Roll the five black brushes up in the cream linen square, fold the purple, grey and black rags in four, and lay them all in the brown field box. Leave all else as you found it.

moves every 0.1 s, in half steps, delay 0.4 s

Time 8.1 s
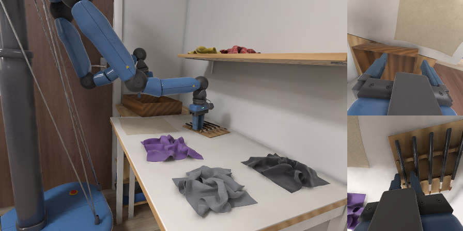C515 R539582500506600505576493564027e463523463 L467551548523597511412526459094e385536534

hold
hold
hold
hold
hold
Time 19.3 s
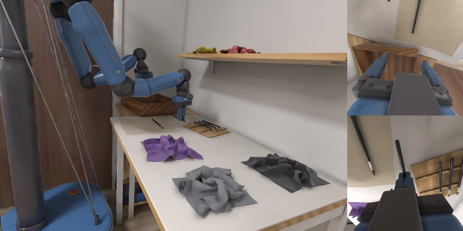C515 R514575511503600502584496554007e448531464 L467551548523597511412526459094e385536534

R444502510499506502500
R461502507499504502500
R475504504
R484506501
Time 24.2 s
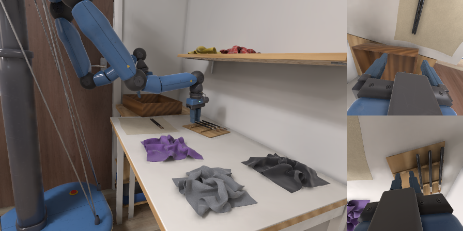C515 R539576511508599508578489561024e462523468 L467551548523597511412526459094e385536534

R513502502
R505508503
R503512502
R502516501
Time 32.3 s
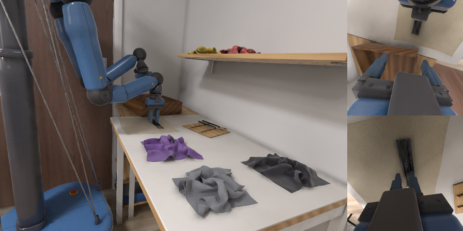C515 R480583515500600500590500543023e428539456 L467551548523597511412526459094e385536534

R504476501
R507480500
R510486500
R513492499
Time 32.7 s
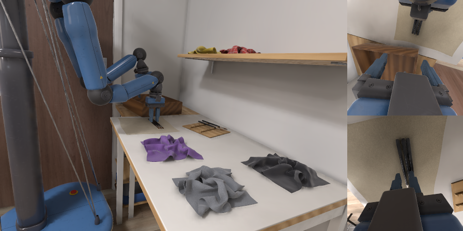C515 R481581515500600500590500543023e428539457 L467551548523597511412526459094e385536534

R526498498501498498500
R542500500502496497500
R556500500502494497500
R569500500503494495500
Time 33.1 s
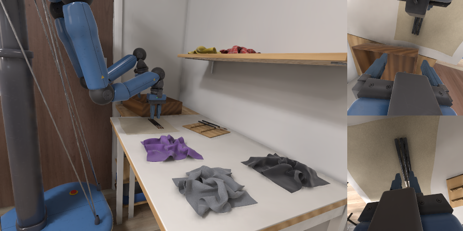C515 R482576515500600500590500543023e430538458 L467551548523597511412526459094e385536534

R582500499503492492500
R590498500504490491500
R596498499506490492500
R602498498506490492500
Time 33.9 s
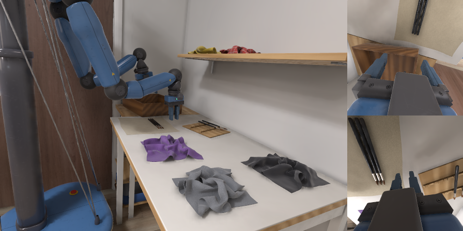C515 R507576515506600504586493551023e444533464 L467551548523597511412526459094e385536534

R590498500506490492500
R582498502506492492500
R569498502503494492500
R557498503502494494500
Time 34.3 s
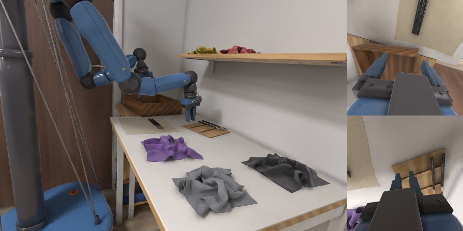C515 R533576514512599510581485557023e458525467 L467551548523597511412526459094e385536534

R539500503502496497500
R526500501502498497500
R513502502
R507506505
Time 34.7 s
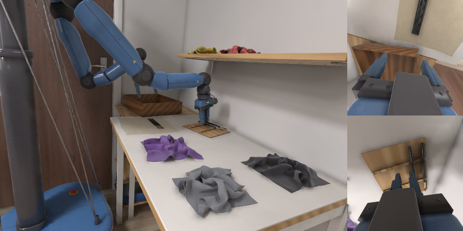C515 R551576515517598514576478562023e470515470 L467551548523597511412526459094e385536534

R502512504
R502516504
R502518504
R502516501
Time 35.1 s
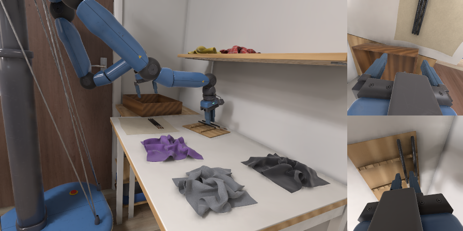C515 R558577515518597515574476563023e476510471 L467552548523597511412526459094e385536534

R500512500
R500508500
hold
hold
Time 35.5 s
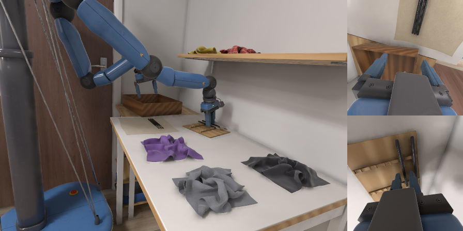C515 R559580516518597515574476563023e477507472 L467551548523597511412526459094e385536534

hold
R500500500500500500476
hold
hold
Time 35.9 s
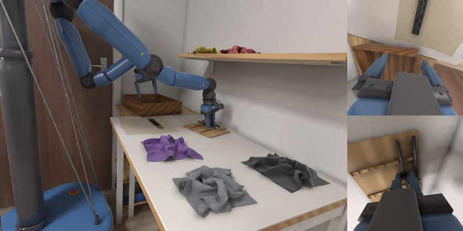C515 R559582516518597515574476563023e478506472 L467551548523597511412526459094e385536534

hold
hold
hold
hold
hold
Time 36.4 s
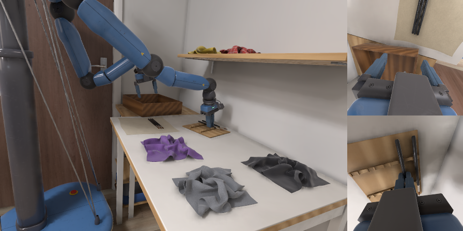C515 R559582516518597515574476563008e478506473 L467551548523597511412526459094e385536534

R498494499
R498486499
R498480499
R498476499
R497476498
R497478498
R496484499
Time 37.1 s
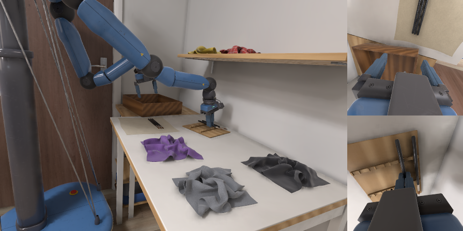C515 R559581516518597516574476563007e478507472 L467551548523597511412526459094e385536534

R494490498
R482496497499502502500
R470500498
R455500498498504503500
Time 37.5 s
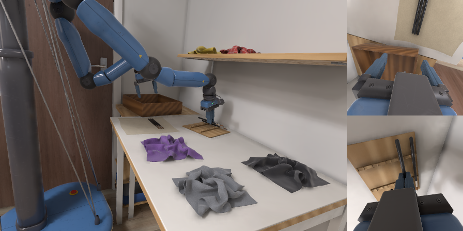C515 R558576516518597515574476563007e476509471 L467551548523597511412526459094e385536534

R441500497497506505500
R428500498495508507500
R421500498497508508500
R413502498497508508500
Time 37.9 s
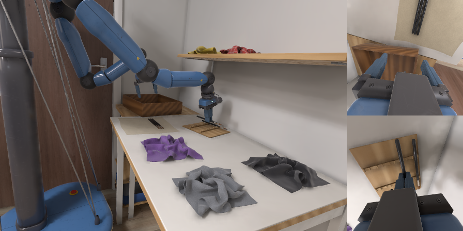C515 R554575515518597515575477562007e472513470 L467552548523597511412526459094e385536534

R408502499494508508500
R404502498494510508500
R401502498496510509500
R401502498496510509500
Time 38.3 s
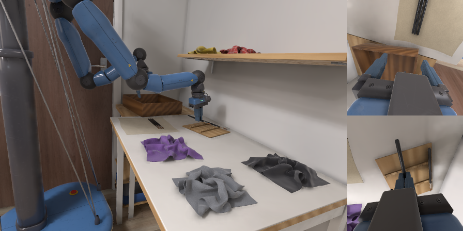C515 R542575515515598512578481559007e462523468 L467551548523597511412526459094e385536534

R402500500494510508500
R405502499494510508500
R410502500496508509500
R417502500496508509500
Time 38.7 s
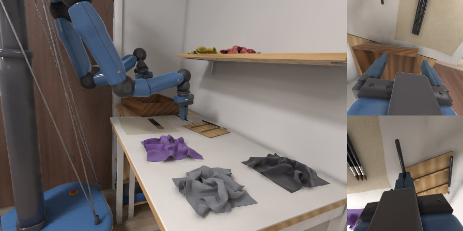C515 R518575514510599507584488553007e448531465 L467551548523597511412526459094e385536534

R425502499495508507500
R437502499497506505500
R448502500498504506500
R464502499
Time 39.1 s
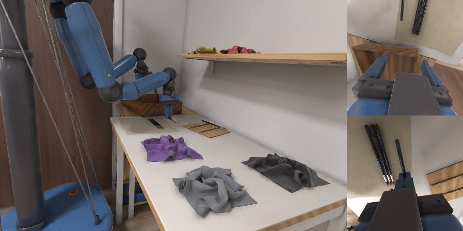C515 R500575514505600503588494548007e437536461 L467551548523597511412526459094e385536534

R478504499499502502500
R487506501
R490510500
R493516500
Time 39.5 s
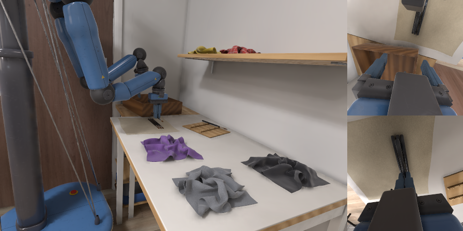C515 R484576514501600501590499543007e430538458 L467551548523597511412526459094e385536534

R493518500
R494518501
R497516500
R497512500
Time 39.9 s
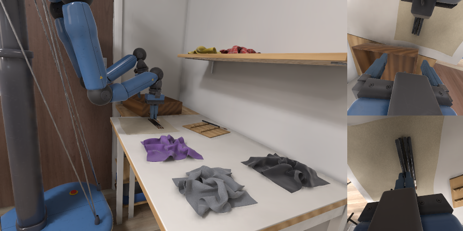C515 R479577514500600500591500542007e428539456 L467551548523597511412526459094e385536534

R497508500
R498504499
hold
R500500500
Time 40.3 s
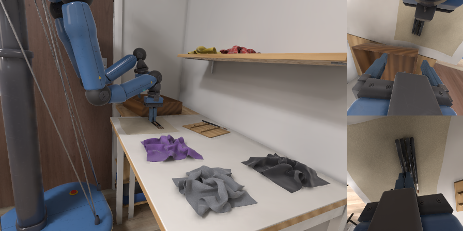C515 R478581514500600500591500542007e427539455 L467551548523597511412526459094e385536534

hold
R500500500500500500517
hold
hold
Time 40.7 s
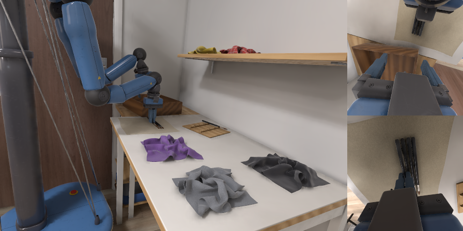C515 R478582514500600500591500542007e426539455 L467551548523597511412526459094e385536534

hold
hold
hold
hold
hold
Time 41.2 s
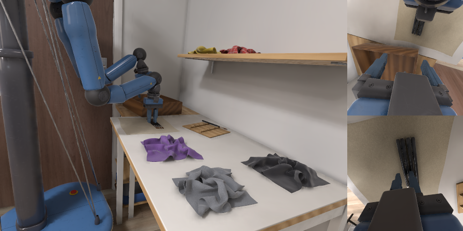C515 R478582514500600500591500542024e426539455 L467551548523597511412526459094e385536534

R500498500
R500494500
R502488501
R503480500
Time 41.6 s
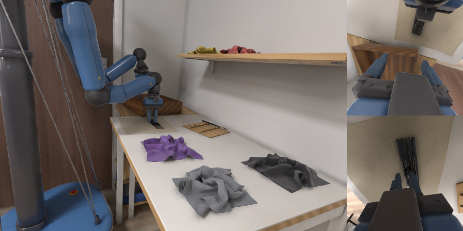C515 R478583514500600500591500542024e426539455 L467551548523597511412526459094e385536534

R504476501
R506476499
R506480499
R508486499
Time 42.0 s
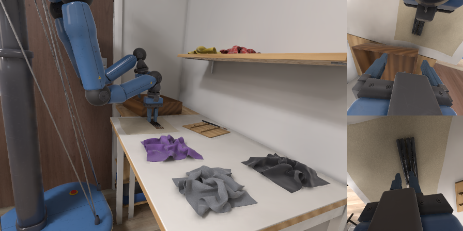C515 R478581514500600500591500542024e426539455 L467551548523597511412526459094e385536534

R514492500501500498500
R525498503502498497500
R538500502502496497500
R552500503503496495500
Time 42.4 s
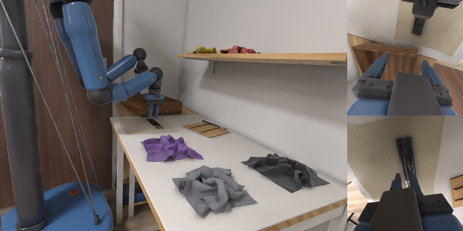C515 R479576514500600500591500542024e428539456 L467551548523597511412526459094e385536534

R564500503505494493500
R577500505506492492500
R584500506505492489500
R591498506506492487500
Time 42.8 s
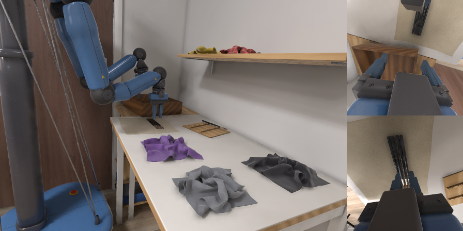C515 R486576514502600502590498544024e430538458 L467551548523597511412526459094e385536534

R597498505508492489500
R601500506509490487500
R605500508508490486500
R605498508508490486500
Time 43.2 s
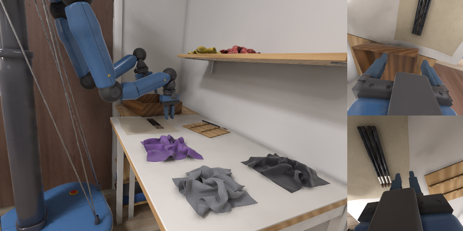C515 R504576515508599506587490549024e438535461 L467551548523597511412526459094e385536534

R602498508509490487500
R597500508508490489500
R593500507506492487500
R585498508506492487500
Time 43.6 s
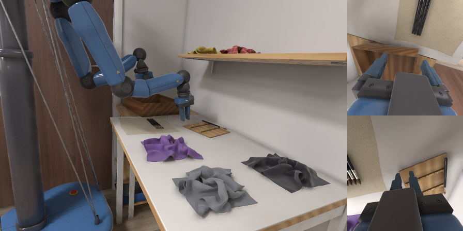C515 R526576517516598513582479554024e449531465 L467551548523597511412526459094e385536534

R577500508507492490500
R566500507506494492500
R554500506505496493500
R539500508503498495500
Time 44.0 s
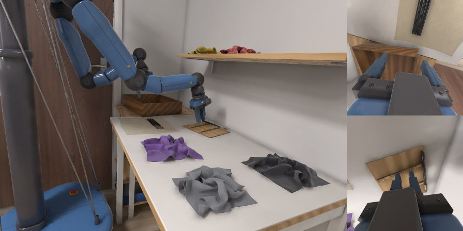C515 R547576518523595519575470558024e462522468 L467551548523597511412526459094e385536534

R525502506
R514504505
R508506506
R505512506
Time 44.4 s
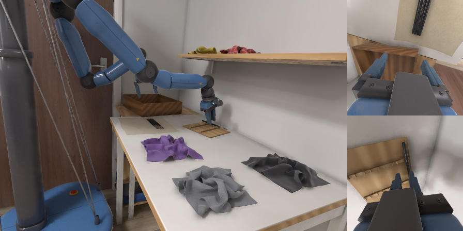C515 R561576520527593524571464560024e473513470 L467551548523597511412526459094e385536534

R504514505
R503516502
R503514502
R502512501
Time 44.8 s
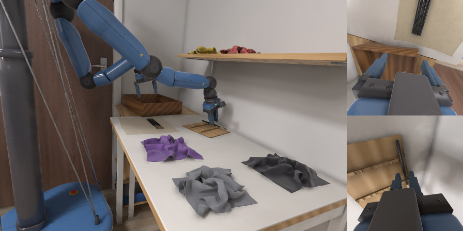C515 R564578521528593525571463560024e477508472 L467551548523597511412526459094e385536534

R500508503
hold
hold
hold
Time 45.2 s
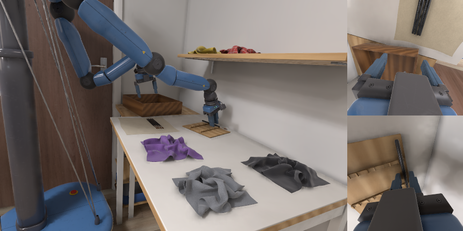C515 R565581522528593525571463560024e480504473 L467551548523597511412526459094e385536534

R500500500500498500476
hold
hold
hold
hold
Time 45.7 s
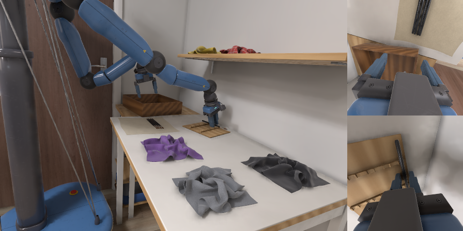C515 R565582522528593525571463560024e480503474 L467551548523597511412526459094e385536534

hold
hold
hold
R498494499
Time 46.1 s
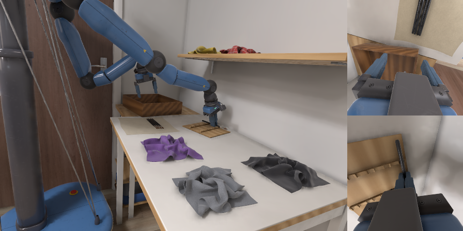C515 R565582522528593525570463561007e481502474 L467551548523597511412526459094e385536534

R498488499
R500480497
R498474496
R497474498
R494480498
R494484498
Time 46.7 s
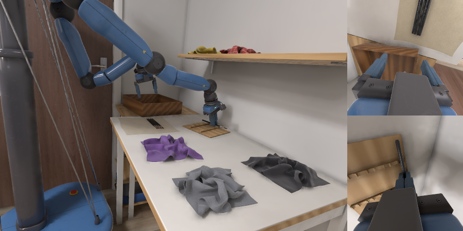C515 R565581522528593525570463561007e480504473 L467551548523597511412526459094e385536534

R492492497
R483496496499502502500
R472498495498504503500
R456500493498504503500
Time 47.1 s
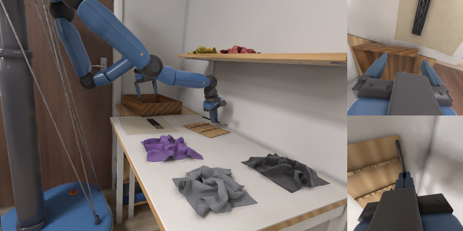C515 R565576521528593525570463561007e477507472 L467551548523597511412526459094e385536534

R444500492497504505500
R433502492495506507500
R424502493494508508500
R417502493493508510500
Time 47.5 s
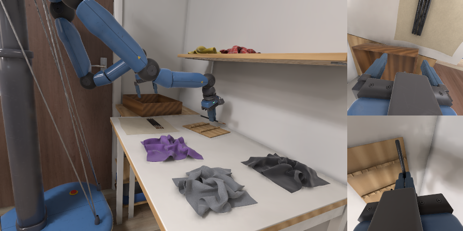C515 R561575520527593524572464560007e474512471 L467552548523597511412526459094e385536534

R411502491492508511500
R404502491492508511500
R401502491494508513500
R399502490494510513500
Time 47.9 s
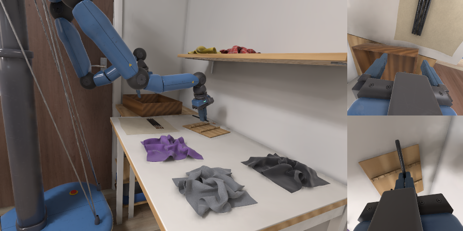C515 R547575519524595519576469557007e463522468 L467551548523597511412526459094e385536534

R399502490492510511500
R400502493492508511500
R403502492494508513500
R405502492494508513500
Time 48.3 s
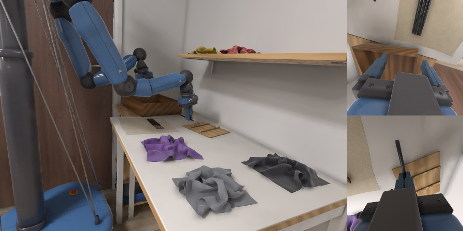C515 R526575517517598513581478554007e450530465 L467551548523597511412526459094e385536534

R413502492492508511500
R421500493493508510500
R429500496496506509500
R441502497497504508500
